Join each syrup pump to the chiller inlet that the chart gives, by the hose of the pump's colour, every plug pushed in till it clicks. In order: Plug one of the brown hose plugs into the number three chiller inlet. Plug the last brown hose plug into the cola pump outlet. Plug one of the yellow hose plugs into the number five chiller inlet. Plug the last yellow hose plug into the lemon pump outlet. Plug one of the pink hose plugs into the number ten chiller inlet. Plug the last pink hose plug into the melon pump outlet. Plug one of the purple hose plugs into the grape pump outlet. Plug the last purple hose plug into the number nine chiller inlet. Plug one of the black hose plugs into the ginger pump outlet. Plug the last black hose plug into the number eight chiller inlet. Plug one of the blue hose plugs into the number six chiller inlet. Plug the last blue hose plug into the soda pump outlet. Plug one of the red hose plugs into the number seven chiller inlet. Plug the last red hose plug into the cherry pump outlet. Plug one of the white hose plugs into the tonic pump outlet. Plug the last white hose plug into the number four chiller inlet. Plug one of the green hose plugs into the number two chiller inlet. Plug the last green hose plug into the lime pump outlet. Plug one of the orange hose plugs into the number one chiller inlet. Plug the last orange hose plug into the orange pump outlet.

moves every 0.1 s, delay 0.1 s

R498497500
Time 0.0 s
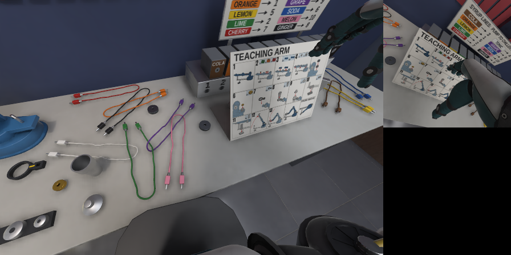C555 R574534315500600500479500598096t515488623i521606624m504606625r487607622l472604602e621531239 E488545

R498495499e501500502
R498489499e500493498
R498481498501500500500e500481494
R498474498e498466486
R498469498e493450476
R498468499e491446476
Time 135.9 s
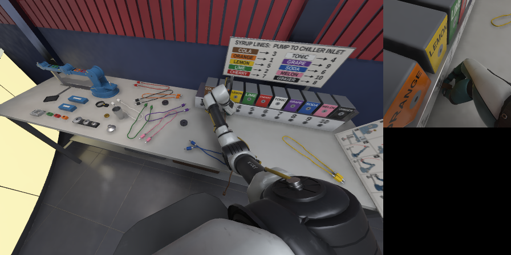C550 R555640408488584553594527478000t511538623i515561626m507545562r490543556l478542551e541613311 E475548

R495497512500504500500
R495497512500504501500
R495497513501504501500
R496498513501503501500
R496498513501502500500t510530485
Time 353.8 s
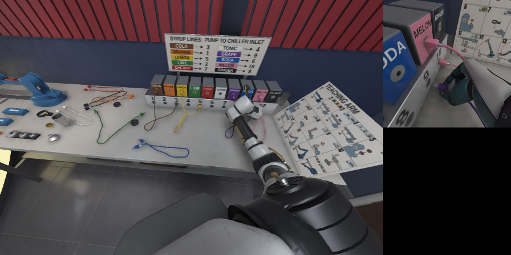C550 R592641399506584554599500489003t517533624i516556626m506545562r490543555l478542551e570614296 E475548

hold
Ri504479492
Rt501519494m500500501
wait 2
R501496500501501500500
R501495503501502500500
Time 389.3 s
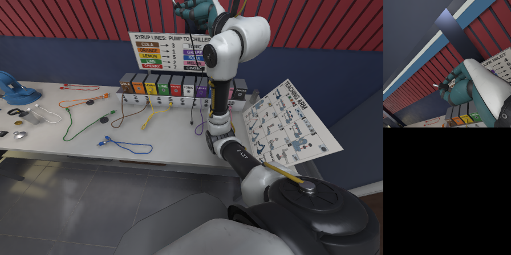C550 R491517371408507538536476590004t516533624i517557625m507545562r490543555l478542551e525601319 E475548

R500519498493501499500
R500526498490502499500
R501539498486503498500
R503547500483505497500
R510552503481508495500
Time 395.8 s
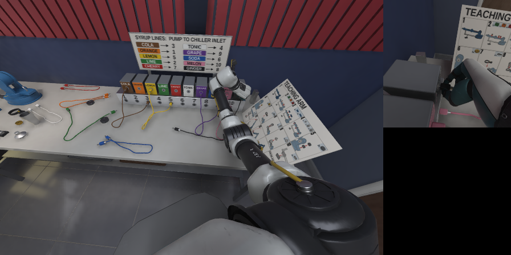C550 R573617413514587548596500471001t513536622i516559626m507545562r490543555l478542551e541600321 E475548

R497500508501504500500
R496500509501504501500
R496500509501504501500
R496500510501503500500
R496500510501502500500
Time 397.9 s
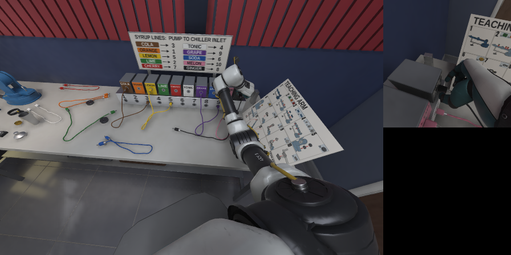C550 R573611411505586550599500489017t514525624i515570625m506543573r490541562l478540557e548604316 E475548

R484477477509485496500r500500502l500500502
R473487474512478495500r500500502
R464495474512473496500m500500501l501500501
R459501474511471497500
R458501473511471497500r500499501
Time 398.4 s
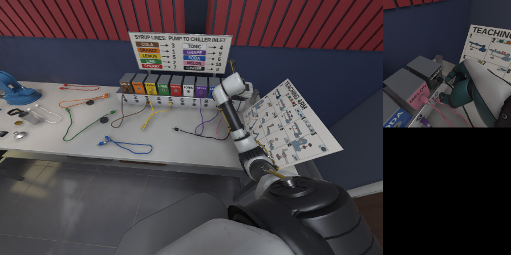C550 R561604400492577563598493521016t514525624i515569625m506544574r490541565l478539559e558614303 E475548

R461501474509474498500
R468501477507478499500
R480500486504486500500
hold
hold
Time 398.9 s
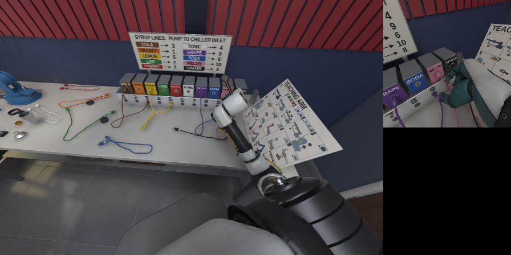C550 R546605391471570566585486552016t514525624i515569625m506543574r490540566l479539560e568621287 E475548

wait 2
R499498499
hold
R500498500
hold
R500498500
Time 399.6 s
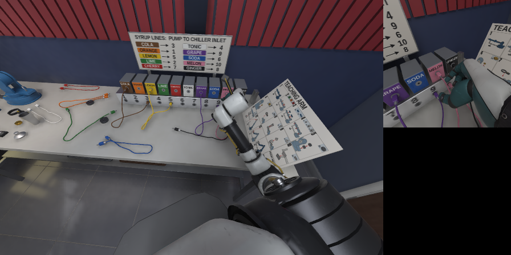C550 R545605391470570565584487552016t514525624i515569625m506543574r490540566l479539560e569621287 E475548

hold
hold
B502503500
B507512500
B514524500
B522537500
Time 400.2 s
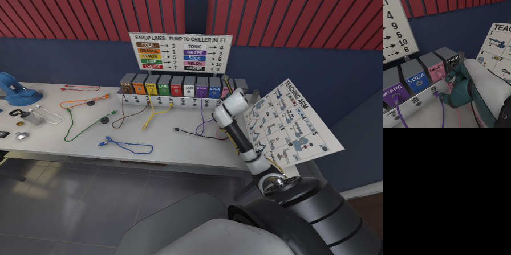C550 R545605391470569565584487553016t514525624i515569625m506543574r490540566l479539560e568621287 E475548

B528546500
B531553500
B532555500
B532553499
B529548499
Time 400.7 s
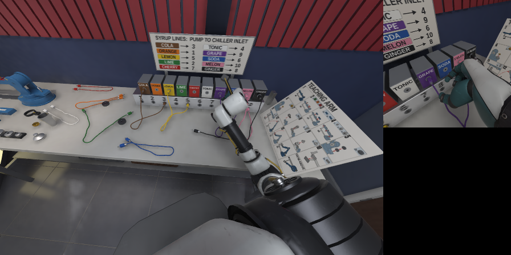C550 R545605391470570565584486552016t514525624i515569625m506543574r490540566l479539560e572621286 E475548

B524540500
B517529500
B509515500
hold
hold
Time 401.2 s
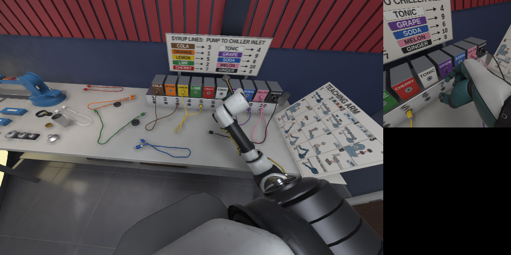C550 R547605391471570565584486552016t514525624i515569625m506543574r490540566l479539560e573620286 E475548

hold
hold
hold
hold
hold
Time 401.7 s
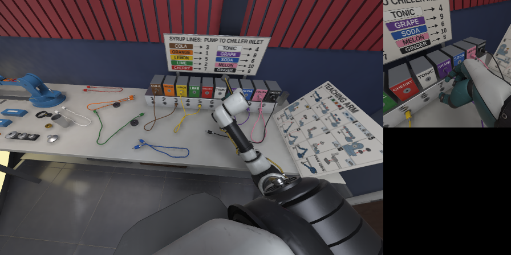C550 R545605391470570565584487552016t514525624i515569625m506543574r490540566l479539560e569621287 E475548

hold
hold
hold
R490502491501492498500
R481507482501484497500
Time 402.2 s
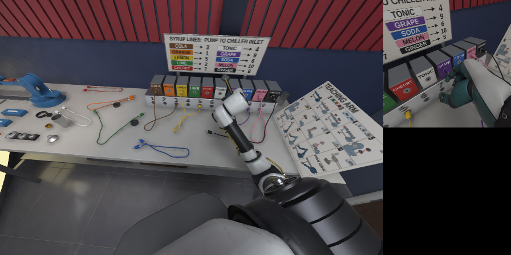C550 R545605391470570565584486553016t514525624i515569625m506543574r490540566l479539560e569621287 E475548

R474519472500476496500
R471529467498472496500
R474541465495473497500
R478547467493475499500
R483550468491479503500
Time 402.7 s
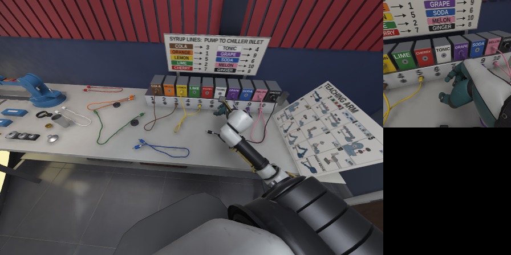C550 R533619376451574546555484582016t514525624i515569625m506543574r490540566l479539560e584618273 E475548

R486549469490481505500
R491541475492486506500
R495529484494491506500
R498515493
hold
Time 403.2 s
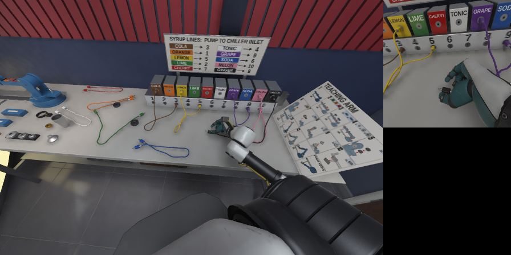C550 R527639363436573523533499594016t514525624i515569625m506543574r490540566l479539560e594611262 E475548

hold
hold
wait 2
R498500500
R497500501500499500500
hold
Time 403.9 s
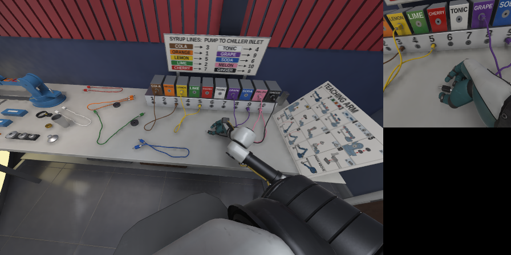C550 R527640363436573523533500594016t514525624i515569625m506543574r490540566l479539560e594611261 E475548

hold
hold
R501505504
R503512508
R502516507
R500515503
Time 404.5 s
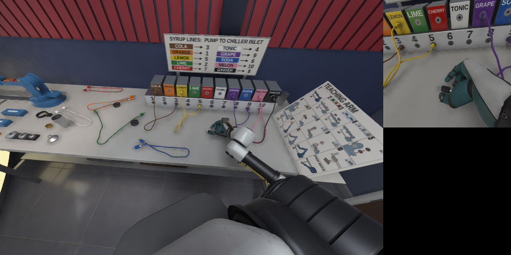C550 R528642365436573522532500595016t514525624i515569625m506543574r490540566l479539560e592613262 E475548

R499511500
R499507500
hold
hold
hold
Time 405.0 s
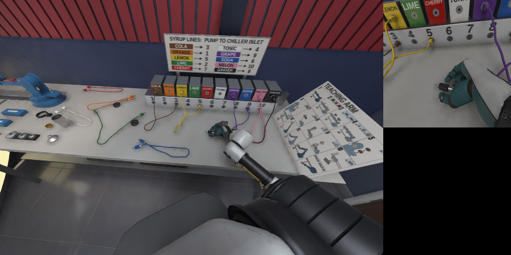C550 R528648366435573522532500595016t515525624i515569625m506543574r490540566l479539560e588617260 E475548

Rt500505500i500496500
hold
Rt500505500i500496500
Rt500504500i500496500
Rt500504500i500496500
Rt499504500i500496500
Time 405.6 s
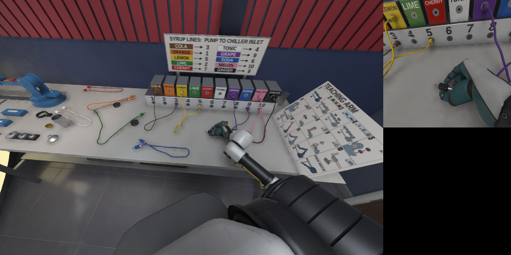C550 R528648366436573522532500595008t516531624i515564625m506543574r490540566l479539560e588617260 E475548

Rt499504500i500495500
Rt499505500i500495500
Rt500507498i501493498
Rt502520492i504481492m500500497r500500498l500500498
Rt503530486i505472486r500500497
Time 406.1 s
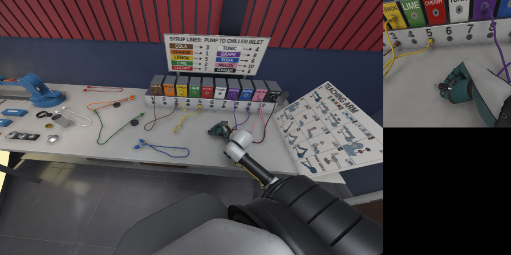C550 R528648366436573522532500595003t515534625i515560626m506544574r490540566l479539560e588617260 E475548

Rt502522491i503480491m500500497r500500497l501500497
Rt501514495i500486495m500500497r500500497
Rm500500497r500500497l501501497
Rt502514495m500500497r500500497
Ri503485494m500500497r500501497l500500498
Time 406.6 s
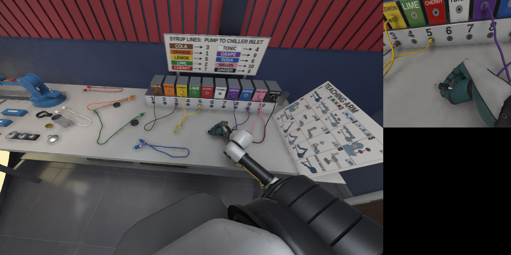C550 R528648366436573522532500595002t515535624i516560625m506544569r490540561l479540555e588617260 E475548

Rm500500497r500501497l500500498
R499497500
R499486500500501500500i502486495m500500497r500501498l500501498
R500471502501503500500
R502455508503508499500
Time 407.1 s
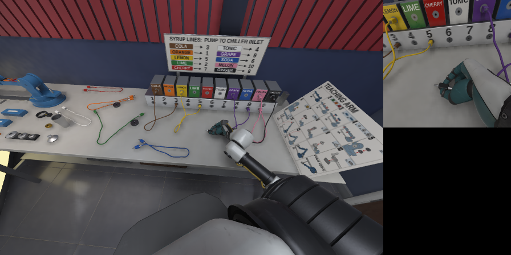C550 R528645366436573523533500594002t515535624i516560625m507544564r490542557l478541552e589616260 E475548

R505447514505514499500m500501499r500501499l500501499
R508443519507518501500t502516494i502484494
R513445522508521504500t503520492i503481492
R519448525509524506500t503523490i504478490
R527455526508526507500t504526488i505475488
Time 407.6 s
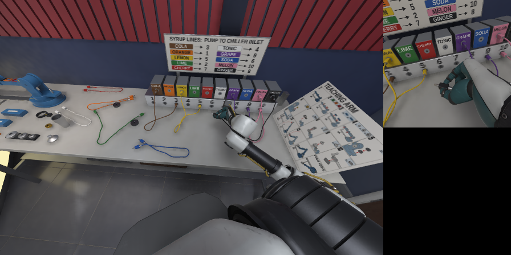C550 R534619375444568547558492581002t516536624i516560625m507545563r490542556l478542551e594609270 E475548

R537467525504528506500t504529487i505472486
R546481524499529504500t504531485i506469484
R552498520493529503500
R554511516489527504500
R551525511485524506500r499501500
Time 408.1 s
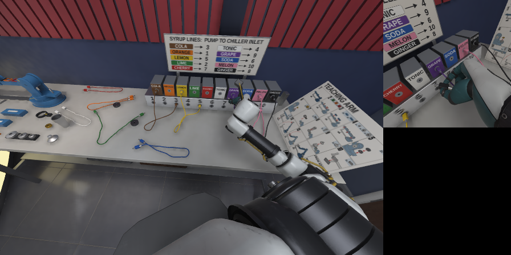C550 R556609387466565568589498545001t516536624i516559625m507545563r490542556l478542551e593606280 E475548

R547534509483521508500
R538539511484518515500
R529541516488518522500
R513543520493519526500
R497544521497520525500
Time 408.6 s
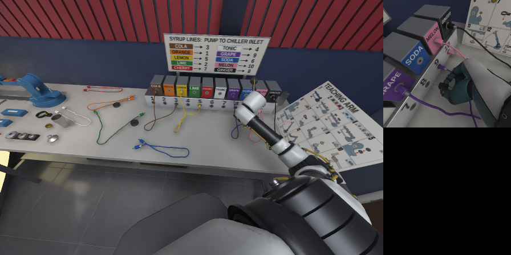C550 R576627394470573562595530510001t516536624i516559625m507545563r489543556l478542551e594601286 E475548

R488537518500517518500
R488525513501512509500
R493512506501506503500
Rt503530487i505471486
Rt502522491i503478491m500500499r500500499
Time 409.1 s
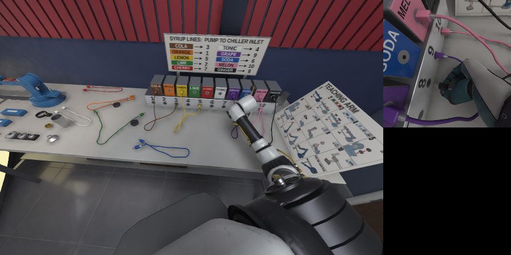C550 R573641401469566568586550491001t516536624i516559625m507545563r489543556l478542551e577613292 E475548

R500498498500500500500t501515495i502485495
R499498499
Ri503483494
R499497502500503500500
R499496505500505500500
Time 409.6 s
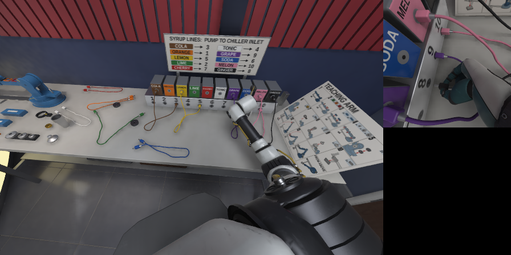C550 R572641401469566568586550491002t515535624i516560625m507545562r490543556l478542551e577613292 E475548

R499496507
R499497507
R500498506
R500498505
R499498504
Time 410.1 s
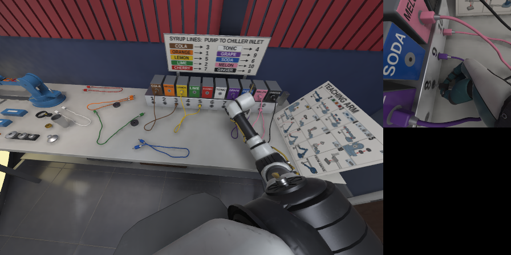C550 R573641405471567569585550487002t515535624i516560625m507545562r490543555l478542551e572613296 E475548

R499497503
R499498503
R499498504500500500500t502519493i503480493m500500501
R499498503t503523491i504477490
Rt504526489i505474488
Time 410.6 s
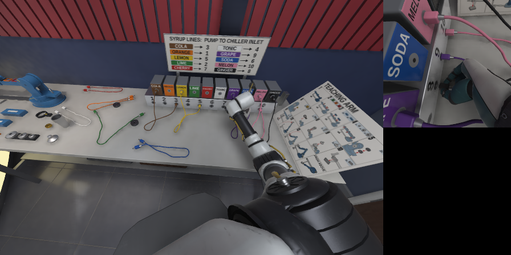C550 R573641407472567569585550486002t514536624i515560626m507545562r490543555l478542551e570613298 E475548

Rt504528487i505471486
Rt505531485i505468483
Rt505533484i506467482
R498498502500501500500t506534483i507465481
R497497503499503500500t506535482
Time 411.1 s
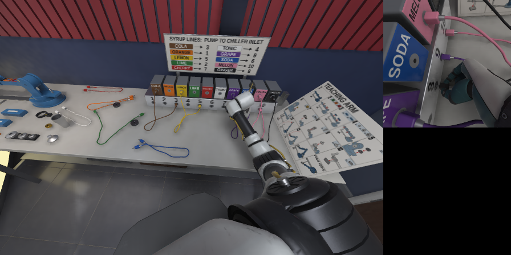C550 R573641407472567569585550486001t514537624i516560625m507545563r490543555l478542551e570613298 E475548

R496497505498504500500i507464481
R496497506498504500500
R496498507498505500500
R496497506498505500500
R496497507498504500500
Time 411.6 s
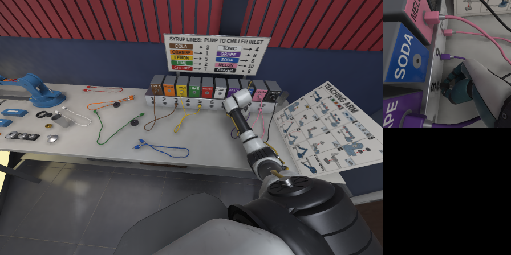C550 R573641408477570568584549478000t512538623i516561626m507545563r490543555l478542551e565613302 E475548

R496497507498503500500
R496497507499502501500
hold
hold
hold
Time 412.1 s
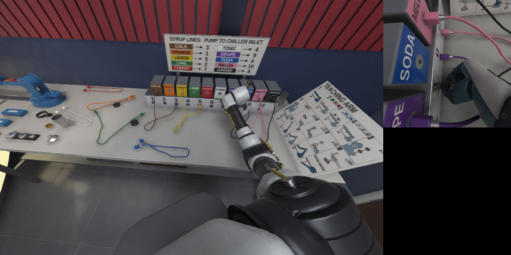C550 R572640409480572566583549472000t511539623i516562626m507545563r490543555l478542551e561611306 E475548

R495498507501501500500
R495497508500502500500
R494497509499502500500i508462479
R494497510499502500500
R494497511500502501500
R494497511500502501500
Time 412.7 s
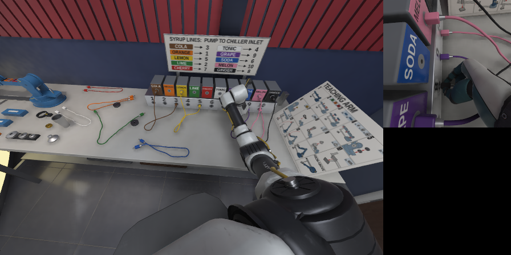C550 R572640410483574565582548467000t510541622i515563626m507545563r490543555l478542551e558610309 E475548

R494497509500502501500
R494497508500502500500t509529485
hold
hold
hold
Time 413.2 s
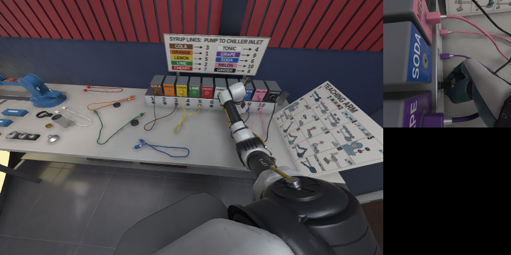C550 R572640411486575564580547463000t509544621i515566626m507545563r490543555l478542551e554609312 E475548

R499499504505493501500t505514494i504477493
R502500501508488501500t500499500i500499500
R505502498510485500500t500498500i500502500
R506502496509485499500t501497500i500504500
Rt502489501i500508499m500500502r500499502l500499501
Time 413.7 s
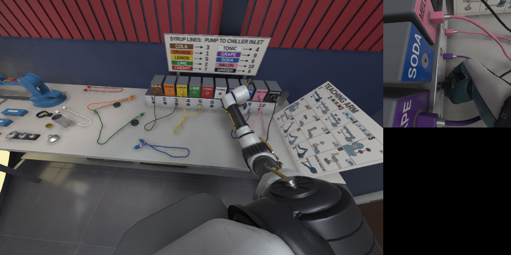C550 R573640411478570568584549477000t508541622i515567627m507545563r490543555l478542551e562611305 E475548

R502499496502496500500t505486501i500503499m500500504r500498506l501497503
R502493494t506487501i500499499m500500506r500499504l501498505
R504487489t504494502i500496500m500500506r500497504
R508480484r500498504l500500502
R509475480500498499500t500502501l500501503
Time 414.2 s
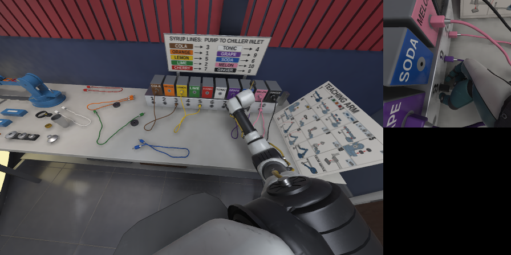C550 R574640409472567569585550486018t514525623i515571626m507545568r490541560l479539555e570612299 E475548

R506466479499492493500t500501500m499500502
R500458479499484486500r500500502l500500502
R488452482500477481500m500500502r500501502
R477450485501474481500l501500501
R466453486503472482500m500500501l501500501
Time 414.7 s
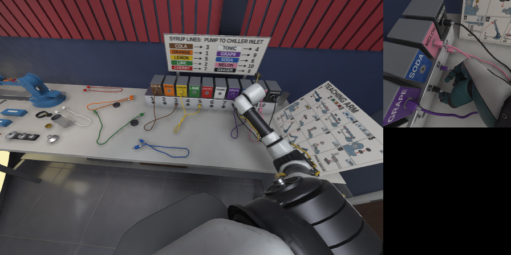C550 R575622399471572563594535503017t515525624i515569626m506544572r490539565l478539558e586604293 E475548

R460460485503471484500m500499501
R454472482503469485500
R451481480502469487500
R454490480502472489500
R461494482502477492500
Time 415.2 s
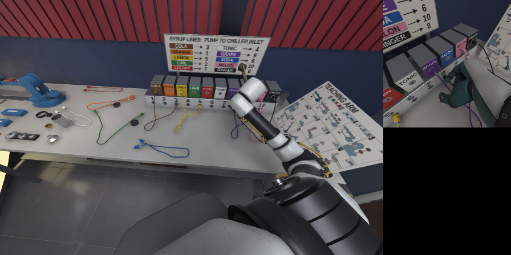C550 R558606391464578551588510546016t515525624i515569626m506544574r490540566l479540559e590602291 E475548

R476497489502486496500
R489498495
hold
hold
hold
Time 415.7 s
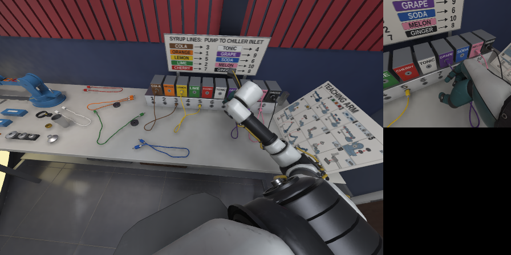C550 R545604385459580543573501568016t515525624i515569626m506543574r490540566l479540559e589604289 E475548

B501504504
B502514515
B504529531
B506543547
B507554559
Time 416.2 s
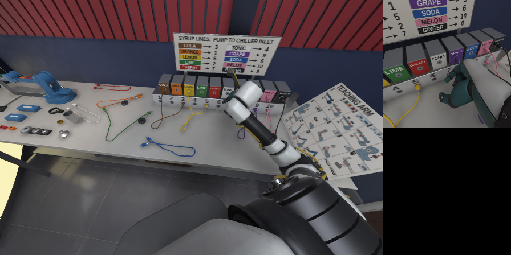C550 R544605384459580543573501568016t515525624i515569626m506543574r490540566l479540559e586605289 E475548

B508561566
R497499501 B508562567
B507558564
B506551556
R503499499500500500500 B505538543
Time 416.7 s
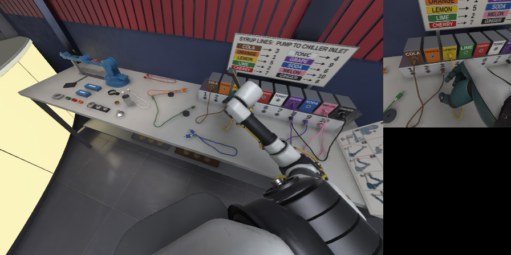C550 R545604385459581543573500568016t515525624i515569626m506543574r490540566l479540559e594605288 E475548

R504499499 B503525528
hold
hold
hold
hold
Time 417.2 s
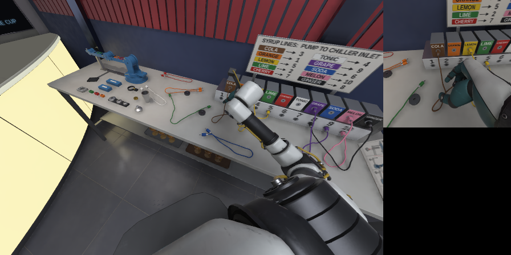C550 R546605385459581543573501568016t515525624i515569626m506543574r490540566l479540559e590604290 E475548

hold
hold
hold
hold
hold
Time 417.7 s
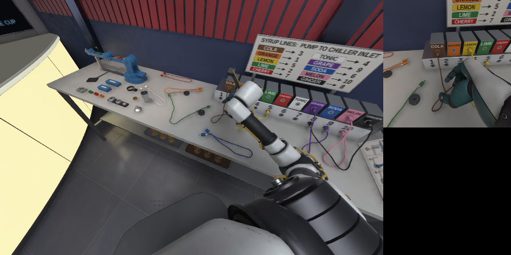C550 R545604385459581543573501568016t515525624i515569626m506543574r490540566l479540559e589605290 E475548

R487502495501492498500
R473507489502482497500
R461519480501473496500
R458531474499468496500
R461542469498468497500
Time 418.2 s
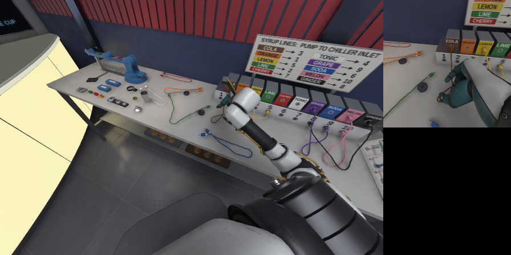C550 R534610379453582532553497585016t515525624i515569626m506543574r490540566l479540559e589606286 E475548

R466548467497471498500
R471550465497474501500
R475548465498476503500
R483541472499482503500
R490529482500488502500
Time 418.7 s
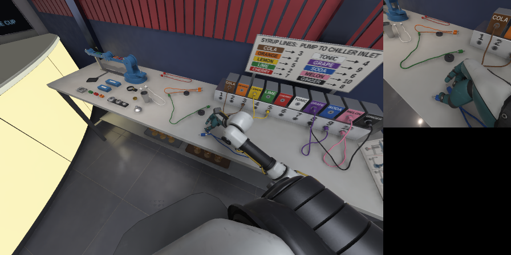C550 R519634362444583505509500600016t515525624i515569626m506543574r490540566l479540559e590613272 E475548

R495515492
R498505497500498501500
hold
R499499500
hold
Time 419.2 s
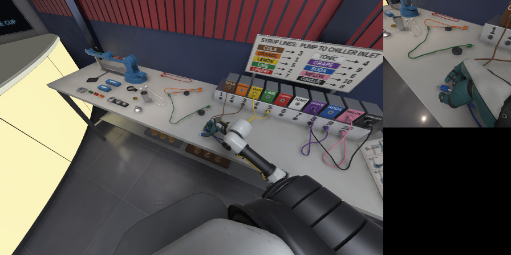C550 R518640359442582501502500600016t515525624i515569626m506543574r490540566l479540559e590614267 E475548

R498502502500501497500
R498508507500503493500
R497513508500504492500
R497515504
R498513501
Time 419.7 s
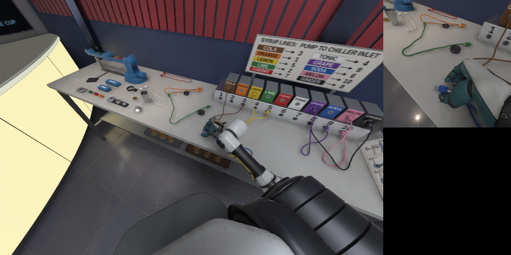C550 R517643361448585502505500600016t515525624i515569626m506543574r490540566l479540559e580621267 E475548

R499509500
R499505499
hold
hold
R499499500
